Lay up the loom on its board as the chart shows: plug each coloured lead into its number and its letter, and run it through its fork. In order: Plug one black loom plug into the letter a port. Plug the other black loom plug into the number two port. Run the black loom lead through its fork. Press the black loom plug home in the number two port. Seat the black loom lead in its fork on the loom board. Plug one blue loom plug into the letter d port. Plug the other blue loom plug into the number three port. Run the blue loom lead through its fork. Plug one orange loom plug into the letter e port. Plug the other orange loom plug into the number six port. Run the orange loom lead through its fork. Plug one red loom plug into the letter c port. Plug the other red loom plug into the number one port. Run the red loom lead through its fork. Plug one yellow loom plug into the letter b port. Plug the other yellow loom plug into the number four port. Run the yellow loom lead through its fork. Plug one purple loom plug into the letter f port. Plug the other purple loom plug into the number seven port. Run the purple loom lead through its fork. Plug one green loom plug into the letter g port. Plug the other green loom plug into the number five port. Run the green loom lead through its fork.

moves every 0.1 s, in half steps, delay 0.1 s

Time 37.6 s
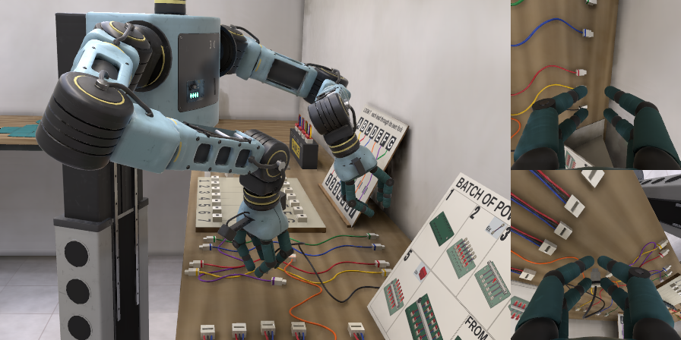C513 R506598495508594535426482565004t519490631i519510631m481514632r481487632e448526426 L564587551550586510586450504022t519519631i519481631m481481631r481519631e544535621

R525498485505490463500 L490522444545574507500
R514498491502494477500m500483493r500517493 L490522441548578507500e512478423
Rm500483492r500518492 L490524438551582510500
Rm500482492 L491524437553582512500
R499502501500500497500r500519492 L490526438553582512500
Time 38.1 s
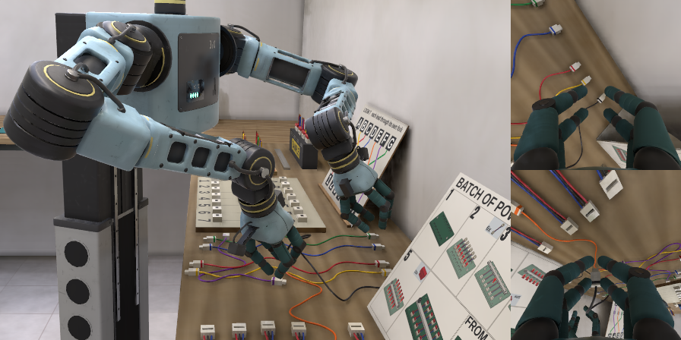C513 R513597492528588539418500558004t519490631i519510631m481513632r481487632e441524426 L563592539551585513572466440022t519519631i519481631m481481631r481519631e547531606

Rm500481491r500520491 L490532441550576509500
R499502501 L489548451544562498500
Rm500480491r500521491 L491562463535544486500
Rm500480490r500521490 L491564478521524481500
Rm500479490r500522490 L493552490509510481500
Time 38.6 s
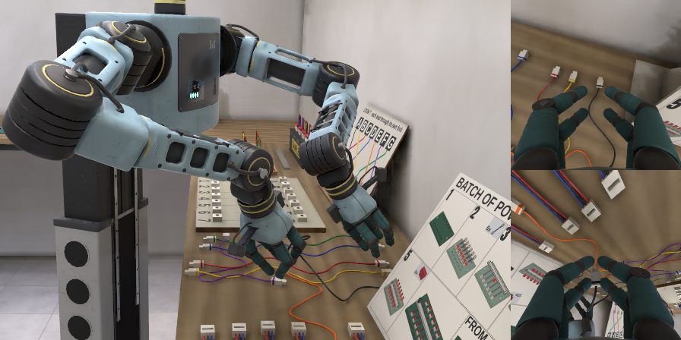C513 R513597492529587539418501558004t519490631i519510631m481513632r481487632e440524426 L562601526556581517532498405022t519519631i519481631m481481631r481519631e544530588

Rr500522489 L494532497502502486500
Rm500478490r500523489
Rm500478489
Rm500477489r500524488
Rr500525488
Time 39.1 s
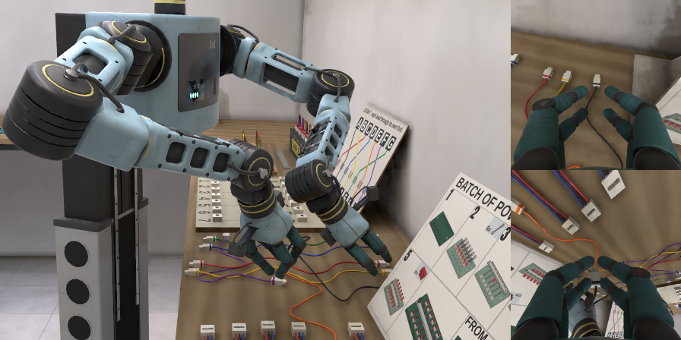C513 R513597492529587539418501558004t519490631i519510631m481513632r481487632e440524426 L561607525564575519528500404022t519519631i519481631m481481631r481519631e541534582

Rm500476488
Rr500526487
R499502504m500475488 L499502504
Rm500475487r500527486
Rm500474487
L500502503
Rm500473486r500528485
hold
Rr500529485
Rm500472485r500529484 L507506504503502494500
